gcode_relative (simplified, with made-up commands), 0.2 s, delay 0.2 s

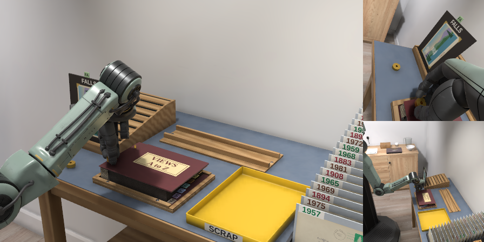R 406 339 67, -1 0 -100, -6 100 0, 13, tips 19 40 148, 32 73 150, 7 73 150, -13 52 67. Base. Camera 394 -822 666, 14 90 -41, 99 -17 -2

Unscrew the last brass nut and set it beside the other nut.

G91 G1 X0.0 Y0.0 Z0.0 A0.0 B0.0 C-12.5 S16.1
M100 (index) 0.4 1.2 -0.6
M100 (middle) -0.1 2.5 1.0
